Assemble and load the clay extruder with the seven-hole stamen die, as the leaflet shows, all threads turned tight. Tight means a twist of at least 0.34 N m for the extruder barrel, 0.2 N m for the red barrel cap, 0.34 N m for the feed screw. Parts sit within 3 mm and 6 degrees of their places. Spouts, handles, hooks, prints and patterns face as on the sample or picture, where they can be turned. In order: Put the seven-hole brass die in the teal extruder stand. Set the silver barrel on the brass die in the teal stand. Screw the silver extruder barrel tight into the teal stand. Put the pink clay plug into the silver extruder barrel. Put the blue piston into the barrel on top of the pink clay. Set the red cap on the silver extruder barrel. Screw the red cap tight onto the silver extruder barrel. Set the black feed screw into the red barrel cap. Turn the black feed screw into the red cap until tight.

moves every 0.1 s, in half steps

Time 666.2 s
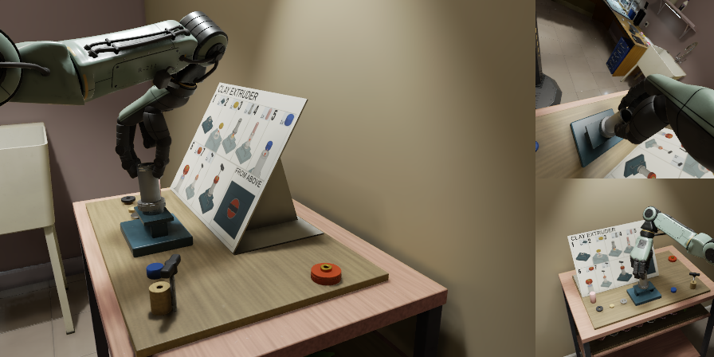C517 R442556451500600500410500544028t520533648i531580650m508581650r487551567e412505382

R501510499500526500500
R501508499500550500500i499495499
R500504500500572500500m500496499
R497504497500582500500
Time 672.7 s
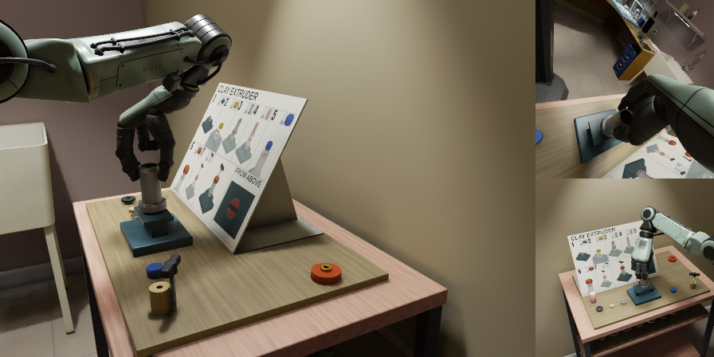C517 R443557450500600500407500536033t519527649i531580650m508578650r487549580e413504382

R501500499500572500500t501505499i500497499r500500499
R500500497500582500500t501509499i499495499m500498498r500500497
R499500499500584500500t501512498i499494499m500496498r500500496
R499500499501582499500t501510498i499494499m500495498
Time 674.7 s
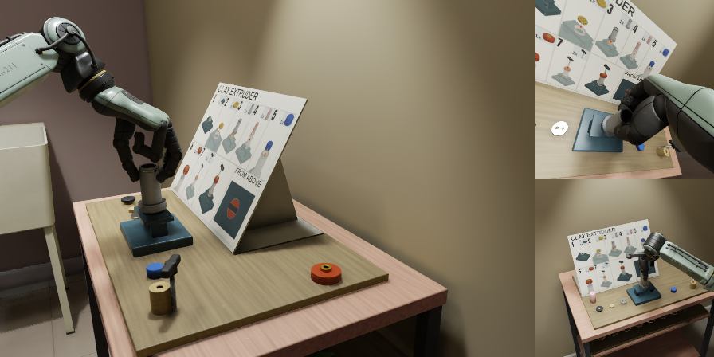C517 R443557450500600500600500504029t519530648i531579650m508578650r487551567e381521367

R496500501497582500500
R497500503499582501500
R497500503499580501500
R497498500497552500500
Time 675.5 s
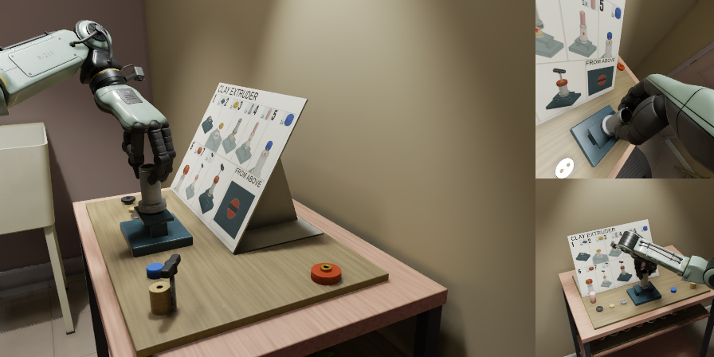C517 R443557450500600500578500438029t519530648i531579650m508578650r487551567e387512386

R499500501500494500500t501503500i500498500m500498500
R497500503500490500500t499500500i500501500m500501500r500499500
R499500501500480500500t499499500r500499500
R499500501500456500500m500501500
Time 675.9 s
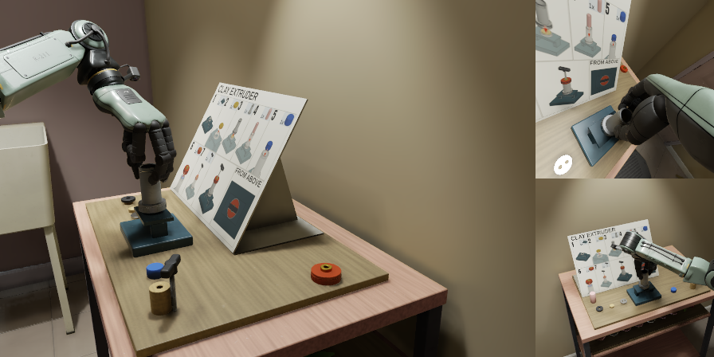C517 R443557450500600500584500445032t519529648i531581650m508580650r487551567e386513383

R499500501500432500500t500498500i500500499m500501500
R500500500500422500500t500497500i500502500m500502500
R500500500500420500500t500498500i500503500m501503499
R500500500500422500500
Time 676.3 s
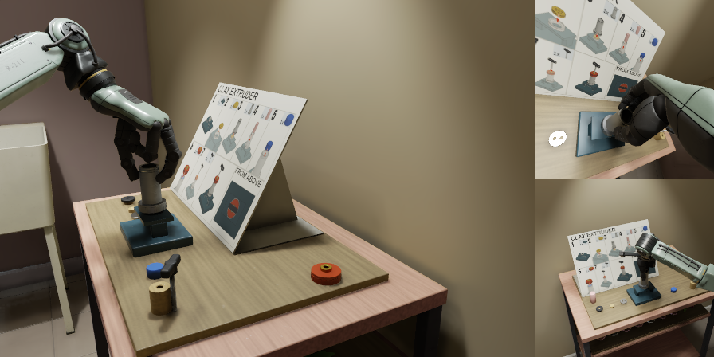C517 R443557450500600499600500498036t519527648i531582650m508582650r487551567e382520369

R500500500503424500500t500501500i500501500m500501500
R499500499503428500500i500502500m500502500r500499505
R500500497500432500500t501500500r500497507
R501500499500436500500r500498509
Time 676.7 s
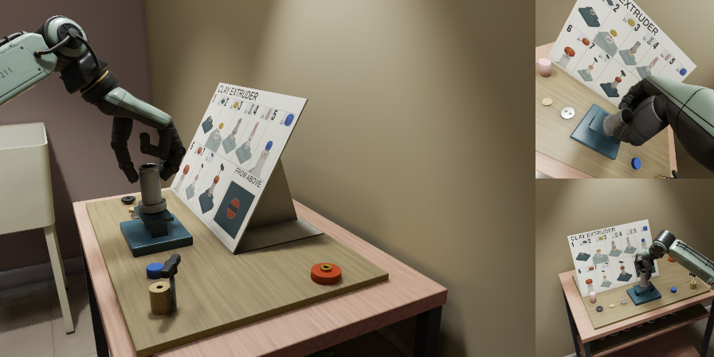C517 R443557450500600499586500551038t519528648i531585650m509585650r487549571e380523358

R500502500501436501500r500499507
R500502500501436501500r500500505
R501502499501436501500
R501500499501438501500
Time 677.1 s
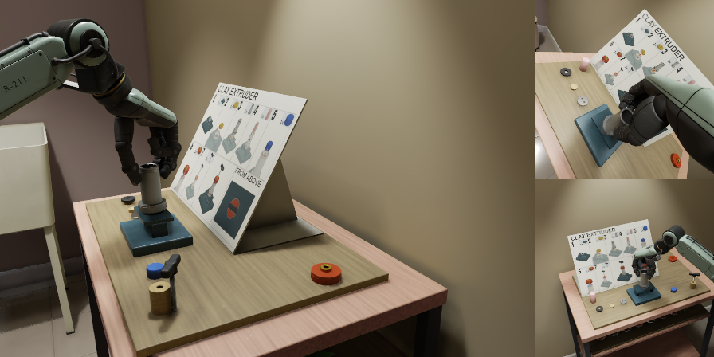C517 R443557450501600499552500585039t519527648i531585650m509585650r487548579e382524355

R500500500501436501500
R500500500500434500500
R500502500500430500500r500500501
R500502500499428501500
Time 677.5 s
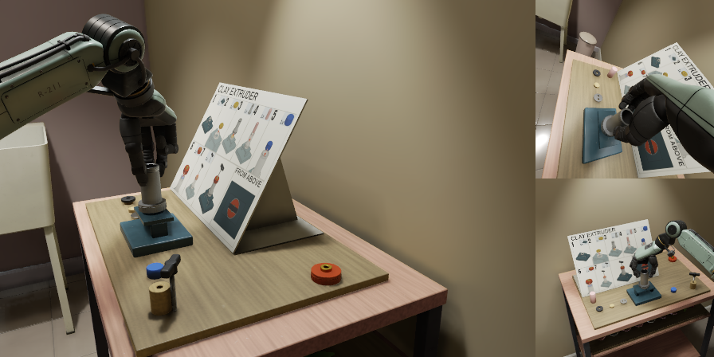C517 R442557450501600500504500600039t519527648i531585650m509585650r487548579e389522359

R501500499499426501500
R501500499499422501500
R501500499499420501500
R500500500499420501500
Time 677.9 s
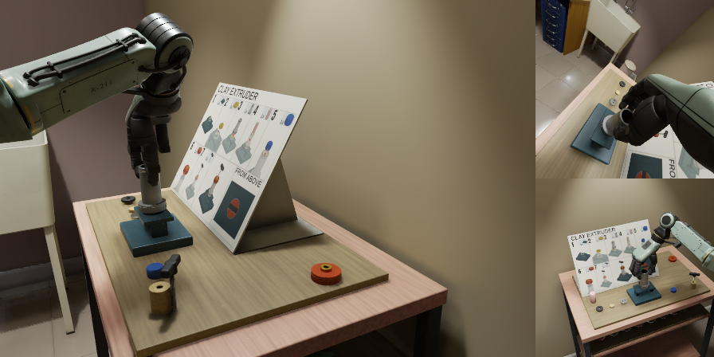C517 R443557450501600501449500586039t519527648i531585650m509585650r487548580e401516368

R500500500499420501500
R500498500499420501500
R500498500499426501500t500501500i500498500m500498500
R500498500497450500500t500504500i500495500m500495500
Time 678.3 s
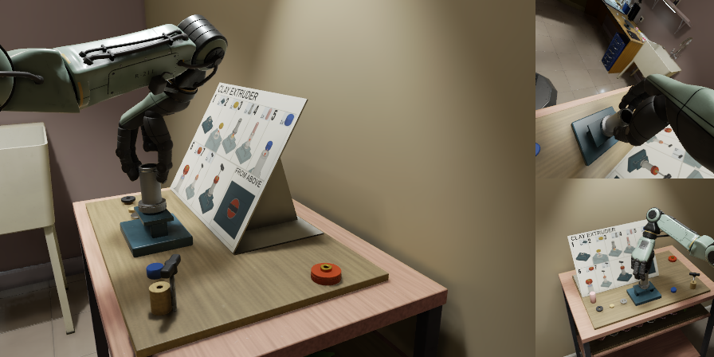C517 R443557450500600502410500543038t519527648i531585650m509585650r487548580e412506380

R499498499497472500500i500495500
R499500499497486500500t500504500i500495500m500495500
Rt500498500i500495500m500495500
R499500499500506500500i500494500
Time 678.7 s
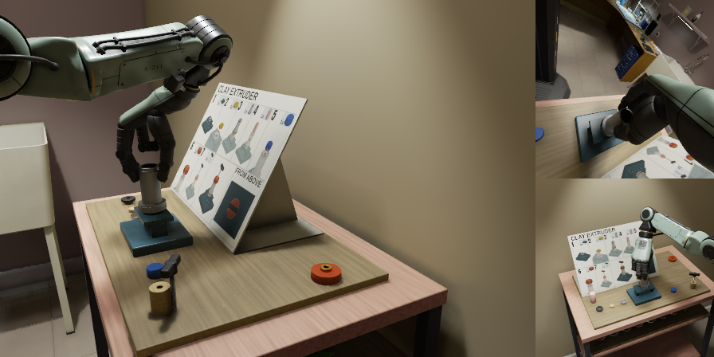C517 R443557450500600500404500530031t520529649i531579650m509579650r487548580e414503384

R499500499500518500500t500503500i499499500m499500500
R500500500500546500500t501509499i499499499m499499499r500501498
R503500500500570500500t501512498i499497498m499497498r500500496
R500500497500580500500i499495498
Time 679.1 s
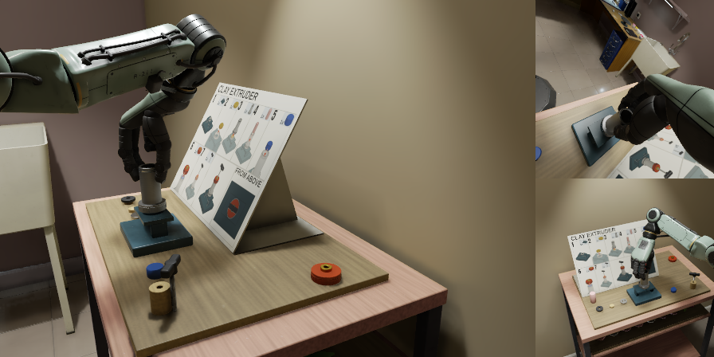C517 R443557450500600500419500558030t519530649i531579650m508579649r487549578e410509377

R499500499500584500500t501510498i499493498m500495498r500500496
R497500500501584499500r500500497
R499500499501582499500r500500497
R499500499501578499500m500495499r500500497
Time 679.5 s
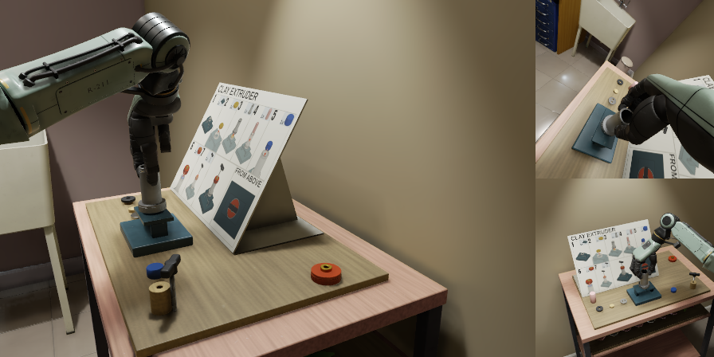C517 R443557450500600500469500595029t518531648i531578650m508578649r487548574e397518364

R499500499501576499500
R499500499500574500500t503510498r500501497
R497500500500570500500
R497500500501568499500r500501497
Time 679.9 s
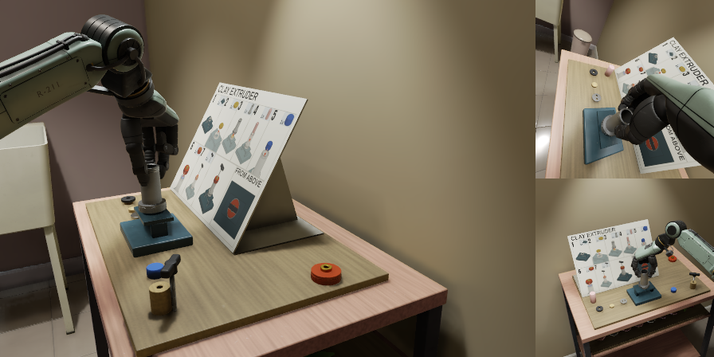C517 R443557450500600500523500597029t518531648i531578650m508578650r487549570e386523357

R499500499500566497500
R497500500499564499500
R497500500499564499500r500502499
R497500500500564500500
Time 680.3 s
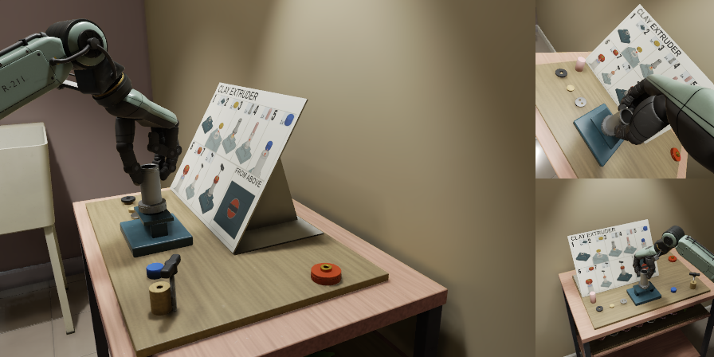C517 R443557450500600500567500574029t519531648i531579650m508578650r487550568e381524355

R497500500500564500500
R497500500499566499500
R497500500499568499500
R499500501497572500500
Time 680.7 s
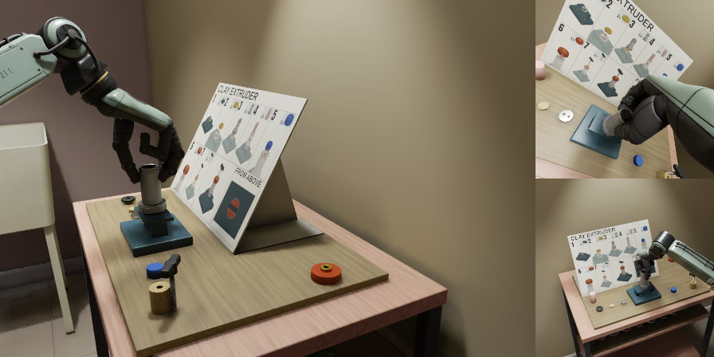C517 R443557450500600501594500533029t519531648i531579650m508578650r487551568e380523360

R499500501497576500500
R499500501497580500500
R499500501497582500500
R499500501497584500500
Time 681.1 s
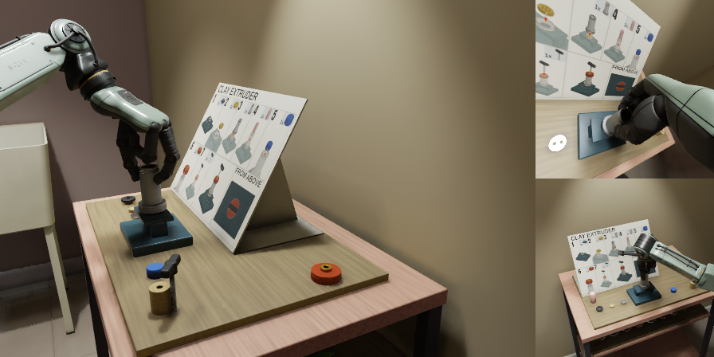C517 R443557450500600500597500474029t519531648i531579650m508578650r487551568e383518374

R499500501499582501500
R499498501499554501500
R499498501497522500500
hold
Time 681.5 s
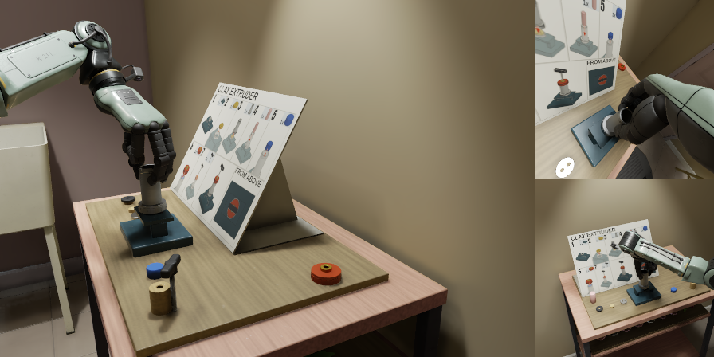C517 R443557450500600500579500438029t519531648i531579650m508578650r487551568e387512385

hold
R499500501499498501500t502508498i499494499
R499500501500494500500t501503499i500498499m500498499
R499498501500488500500t499500500i500500499m500501500
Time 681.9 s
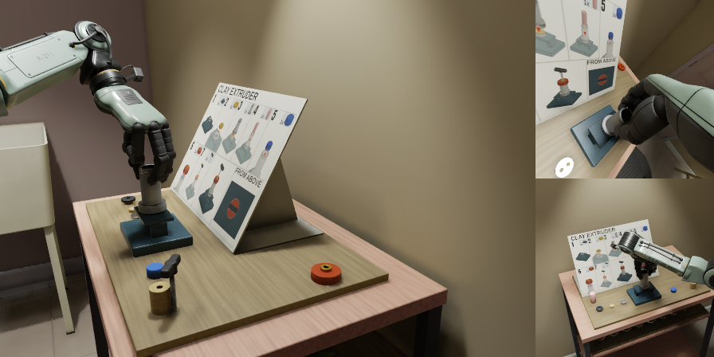C517 R443557450500600500580500440029t520531648i531579650m508578650r487551568e386512385

R499498501500480500500t500499500i500501500
R499500501500456500500t499499500m500501500
R500500500500432500500t500499500i500501500m500501500
R500500500500422500500t500497500i500502500m500502500
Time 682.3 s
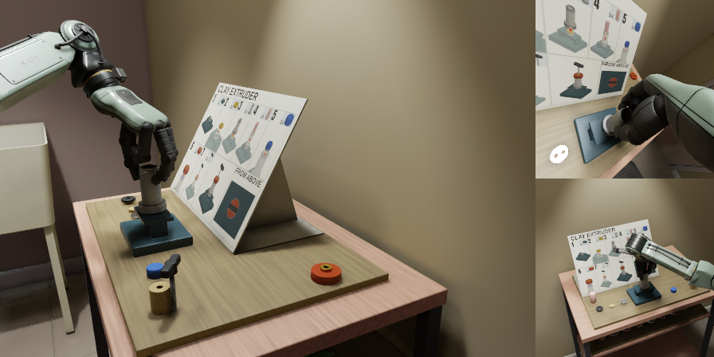C517 R443557450500600499595500468032t519529648i531581650m508581650r487551568e383517377

R500500500501422501500t500497500i500503500m500503500
R499500499501422501500m500503500
R499502499501424499500i500502500m500503500r500499502
R500502500501428499500r500498506
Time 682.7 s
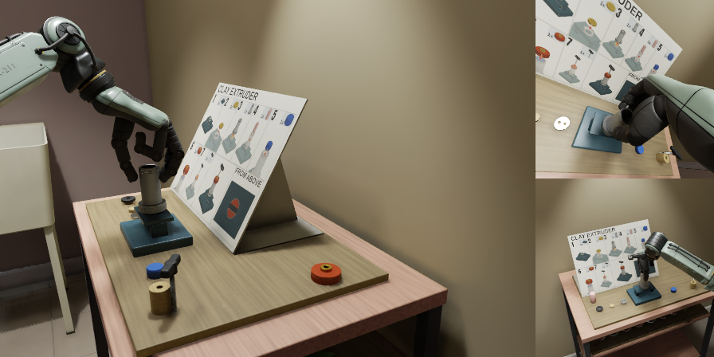C517 R442557450500600499596500526038t519527648i531584650m508584650r487551568e380522363

R501500499503432500500r500497508
R501500499501434501500i500501500r500498508
R499502499500436500500r500499506
R500500500500438500500
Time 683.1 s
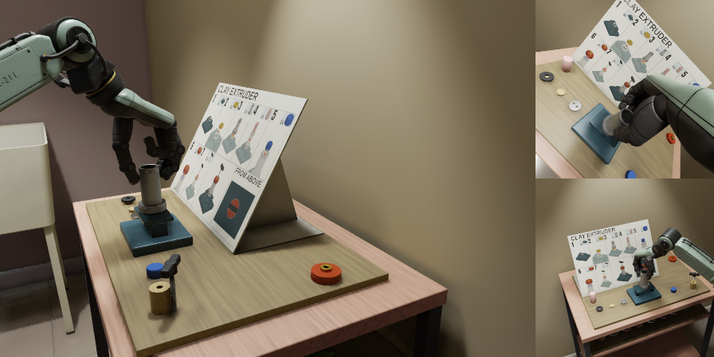C517 R443557450501600499571500570039t519527648i531585650m508585650r487548578e381524356

R501502499501438501500r500500502
R501502499501436501500
R500502500501436501500
R500500500499434501500
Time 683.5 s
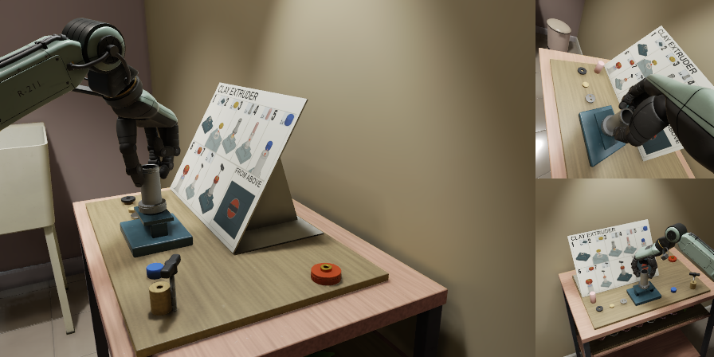C517 R443557450501600500530499595040t519527648i531585650m508585650r487548579e385523356

R501500499499430501500
R500500500499428501500
R500500500499426501500
R501500499499422501500
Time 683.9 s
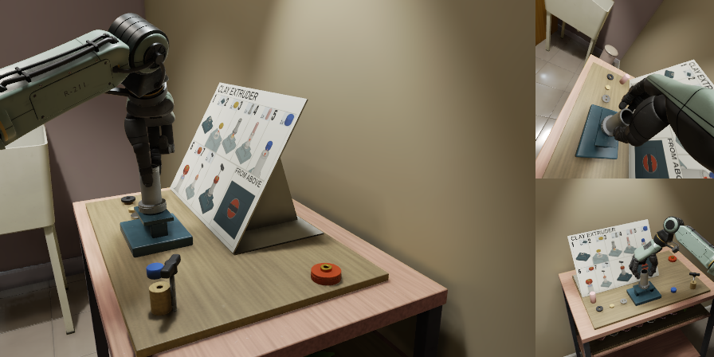C517 R442557450501600500477500597040t519527648i531585650m508585650r487548579e395520363

R501500499500420503500
R500500500500420503500
R500500500499420501500
R500500500497420500500
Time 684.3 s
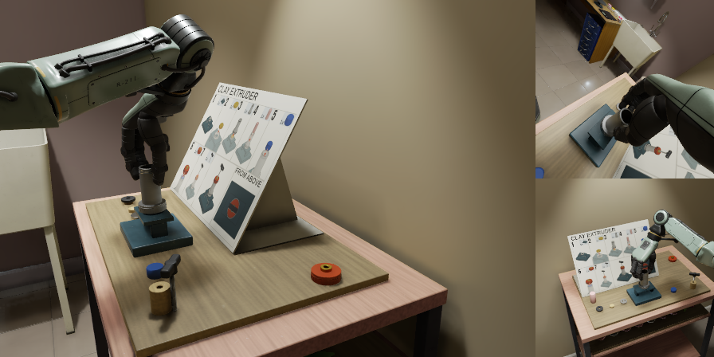C517 R443558450501600501425500566040t519527648i531585650m508585650r487548579e407511374

R499498499497426500500t500501500i500498500m500497500
R499498499499450501500t500504500i500495500m500495500
R500498500499474501500m500495500
R499500499497486500500t500504500i500495500m500495500
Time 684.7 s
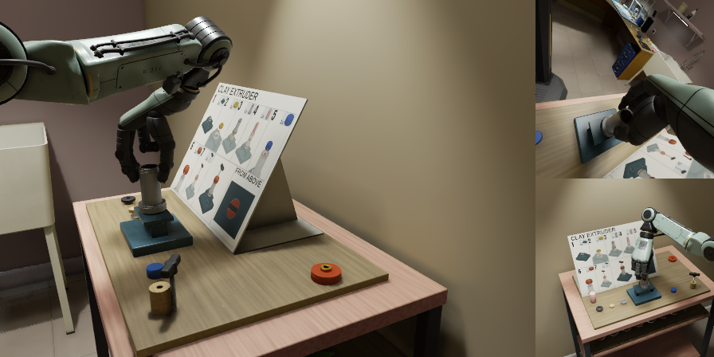C517 R443557450500600501405500532033t519529648i531581650m508581650r487548579e414503383

Rt500498500i500495500m500495500
R500500500500504500500t500498500i500495500m501498500
R500500500500518500500t500501500i499499500
R501500499500546500500t501506499i499498499m500498498r500500499
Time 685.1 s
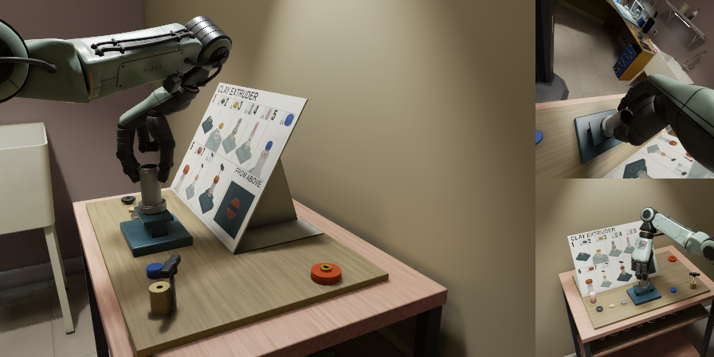C517 R442557450500600500406500535032t519527649i531578650m508579650r487548579e413504382

R501500499500572500500t501510499i499497499m500496498r500500497
R500500497500582500500t501510498i499495498m499496498r500500496
R499500499501582499500t501510498m500495498
R499500499501582499500t502509498r500500497
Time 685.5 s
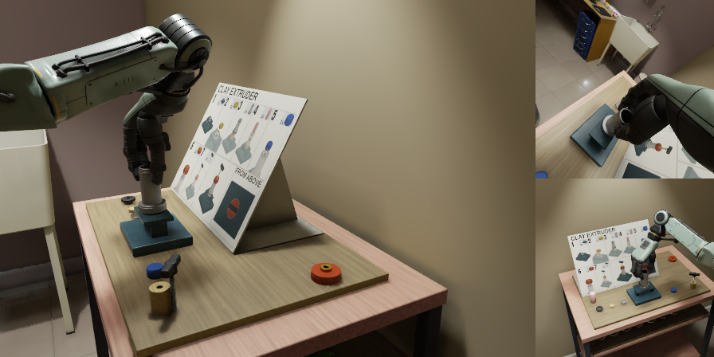C517 R443558450500600500441500581029t518530648i531578650m508578649r487548576e404514370

R499500499501582499500r500500497
R499500499500580500500r500500497
R499500499500576500500r500501497
R499500499501572499500r500501497
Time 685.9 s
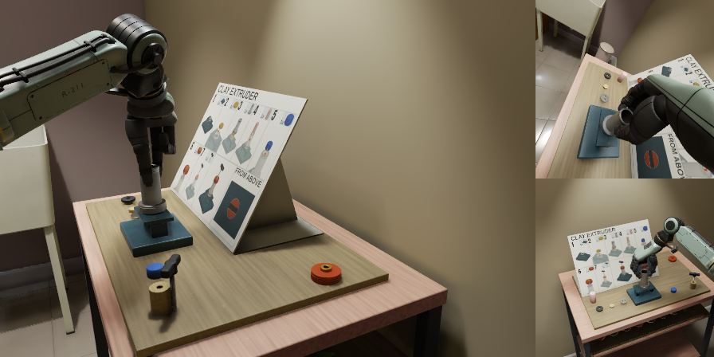C517 R443558450500600499497501600029t518530648i531578650m508578649r487549572e391521360

R497500500501568499500
R497500500500566497500r500501497
R499500499499564499500
R497500500500564500500
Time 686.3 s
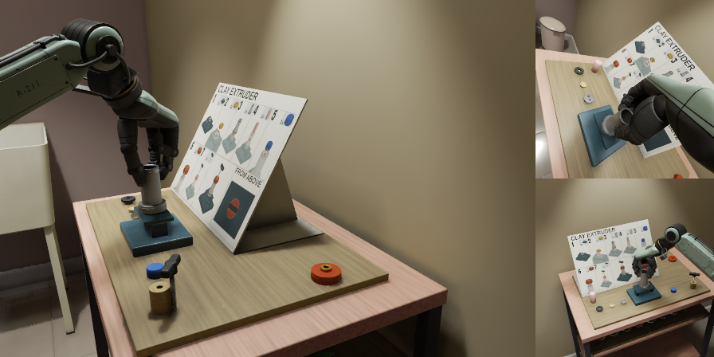C517 R443558450500600500546500589029t518531648i531579650m508579649r487550569e383524355

R497500500500564500500i499494499r499502499
R497500500499564499500
R497500500499564499500
R497500500499566499500
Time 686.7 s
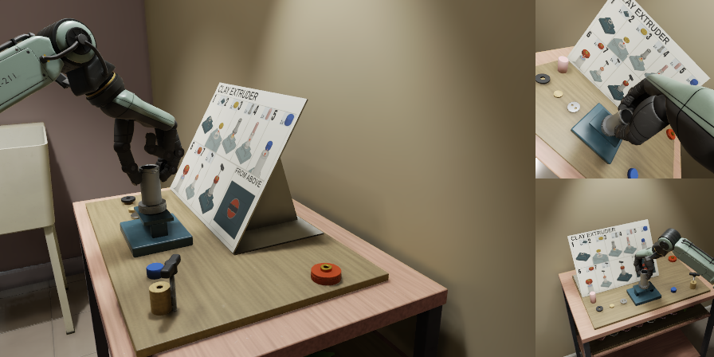C517 R443558450500600500582500557029t518531648i531579650m508579649r486552568e380524357

R497500500499568499500
R497500500497572500500
R499500501497576500500
R499500501497580500500
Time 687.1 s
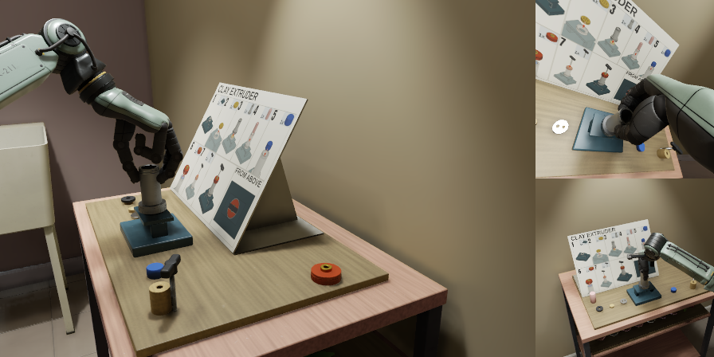C517 R443558450500600500600500506029t519531648i531578650m508578649r486552568e381521366

R497500503497582500500
R499500501497582500500
R499500501499582501500
R499498501499558501500
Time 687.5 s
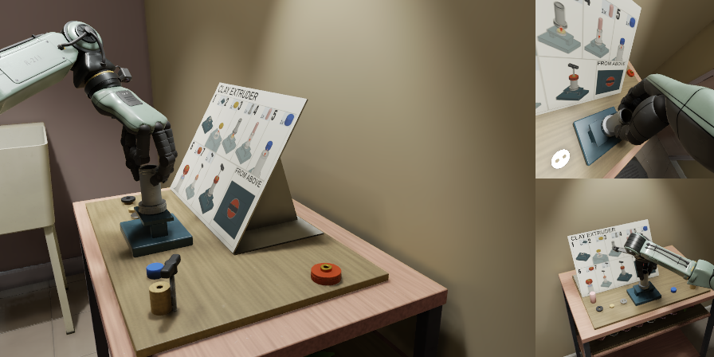C517 R443558450500600501585500447029t519531648i531578650m508578649r486552568e385514382

R499498501497524500500
hold
hold
Rt502505499i500496499m500497499
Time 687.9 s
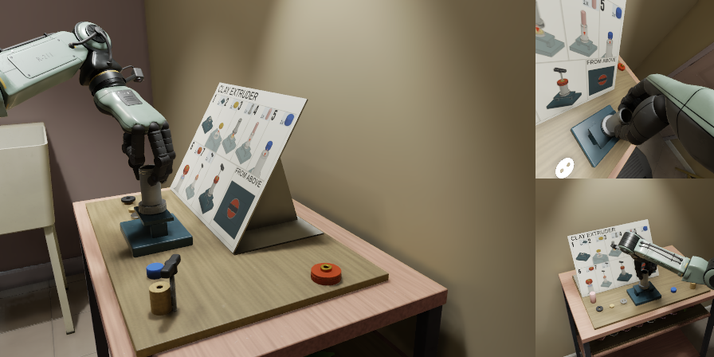C517 R443558450500600500579500439029t519531648i531579650m508578649r486552568e387512385

R499500501500496500500t500501500i500499500m500499500
R499500501500490500500t499500500i500501500m500501500
R499498501500480500500t500499500
R499500501499456501500t500499500i500501500m500501500
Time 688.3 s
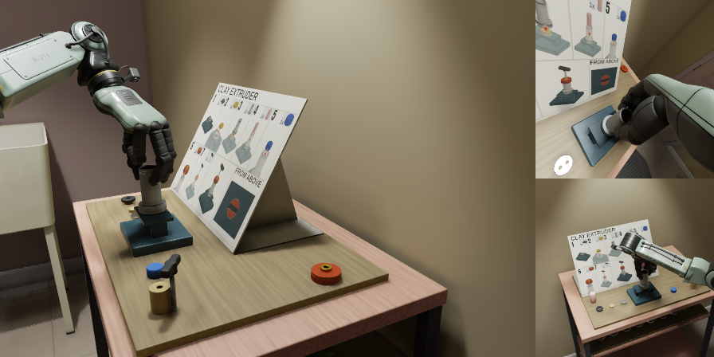C517 R443558450500600500584500445032t519530648i531580650m508580650r486552568e386513383

R499500501500432500500t500498500m500501500
R500500500500422500500t500497500i500503500m500503500
R499500499500420500500t500498500
R499500499501422501500m500502499
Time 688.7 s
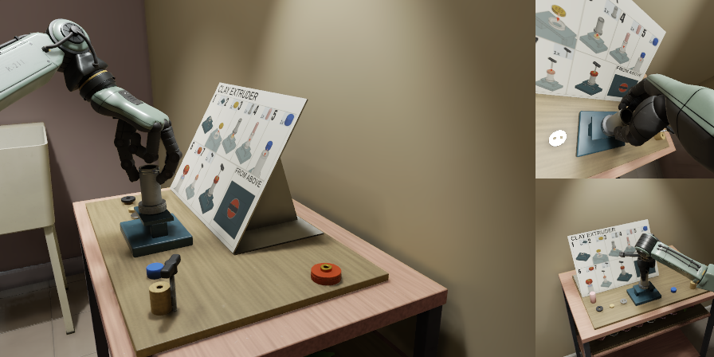C517 R443558450500600499600500498037t519527648i531583650m508583650r486552568e382520369

R500502500503424500500i500503500m500502500r500498504
R500502500503428500500i500502500r501497507
R500500497501432499500t501500500r501497508
R501500499500436500500r500499507
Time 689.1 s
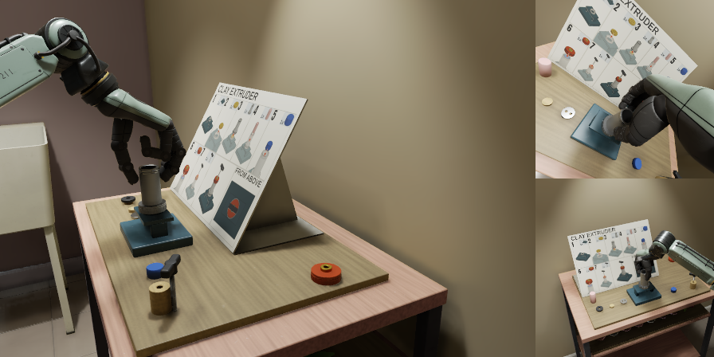C517 R443557450501600499586500551039t519527648i531585650m508585650r487549574e380523358

R501502499501436501500r500500505
R500500500501436501500r500500503
R499502499501438501500
R501502499501438501500r500500501
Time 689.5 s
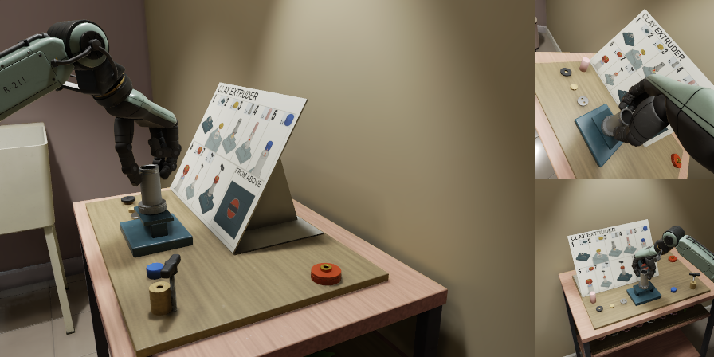C517 R442558450501600500553500585039t519527648i531585650m508585650r487549579e382524355

R501502499500436500500
R500500500500434500500
R500500500499434501500
R501500499499430501500
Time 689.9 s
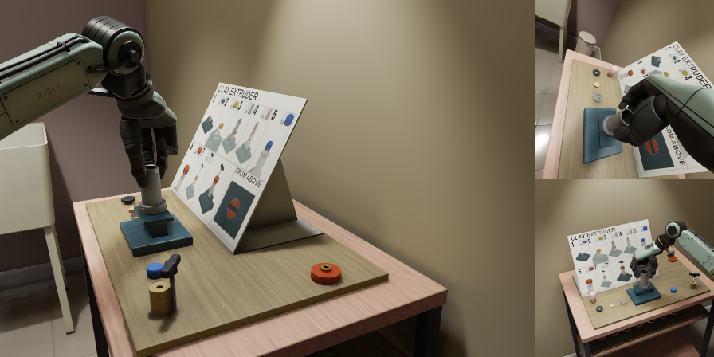C517 R443558450501600500506500600039t519527648i531585650m508585650r487549580e389522358

R501500499499426501500
R500500500499424501500
R500500500499422501500
R500500500499420501500
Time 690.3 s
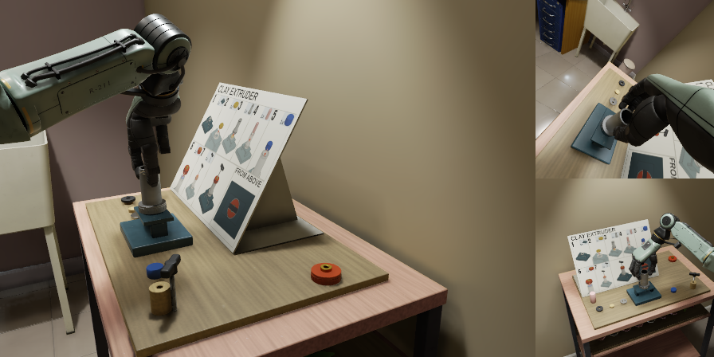C517 R443558450501600501450500587039t519527648i531585650m508585650r487549580e401516367

R500500500499420501500
R500500500499420501500
R500498500499424501500t500501501i500497500m500498500
R500498500499446501500t500504501i500494500m500495500
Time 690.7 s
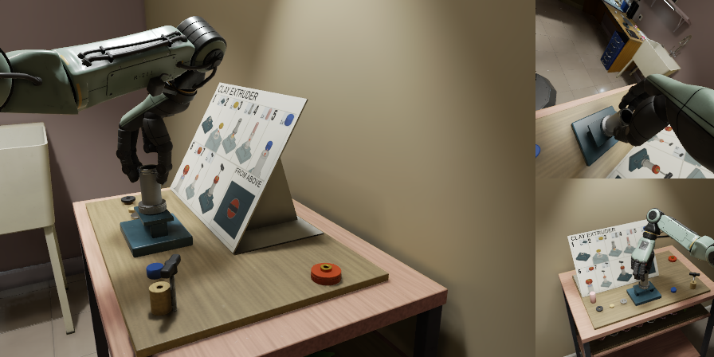C517 R443558450500600501410500544038t519527648i531585650m508585650r487549580e412506380

R499498499497470500500t500504500i500493500m500495500
R499500499497486500500t500506500i500493500m500495500
Rt500501500i500493500m500495500
R500500500500504500500i500498500m500495500
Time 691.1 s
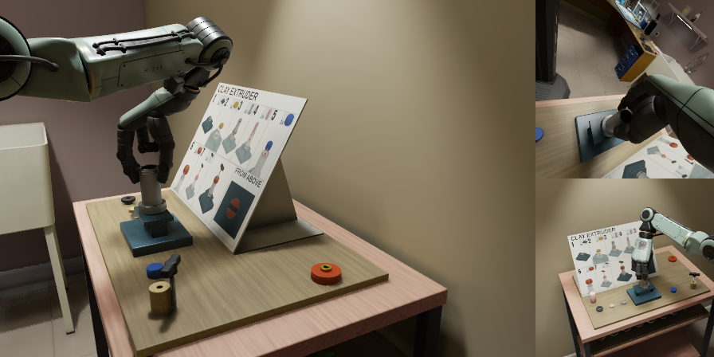C517 R443558450500600500405500530030t519529649i531578651m508579650r487549580e414503384

R500500500500514500500t500505499i499496499m500499500
R501502499500542500500t501510498i499496498m500499499r500500498
R501502499500570500500t501514497i499494498m500497498r500500496
R500500497500582500500i499493498m500496498
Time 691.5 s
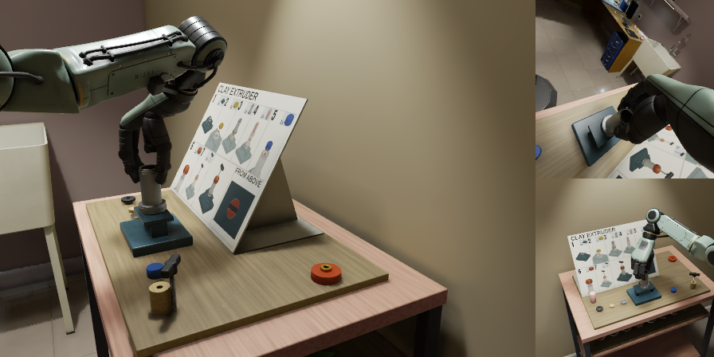C517 R443558450500600500418500557029t519530649i531578650m508578650r487549578e410509377

R499500499500584500500r500500496
R499500501501582499500t503512498r500500497
R500500500501582499500m499495498r500500497
R499500499501580499500r500501497
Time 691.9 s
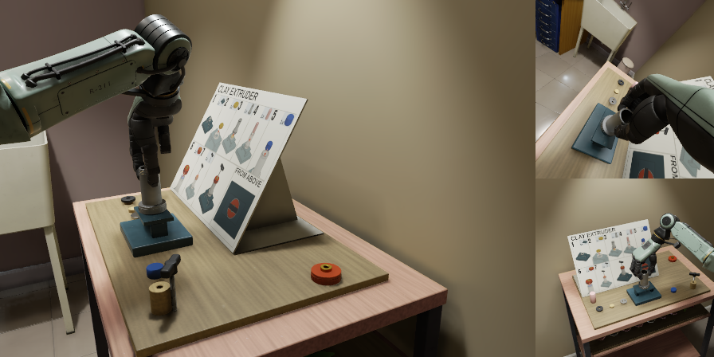C517 R443558450500600500467500594028t518531649i532578650m508579650r487549573e397518365

R499500499500576500500
R499500499500572500500r500501497
R497500500501570499500
R497500500500566497500t504511497r500501497
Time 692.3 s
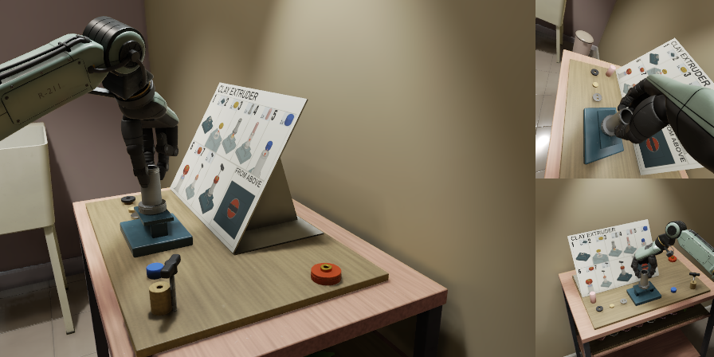C517 R443558450500600500522500598028t518531649i532578650m508579650r487550570e386523357

R497500500499564499500
R499500499500564500500
R499500501501564499500
R497500500499564499500
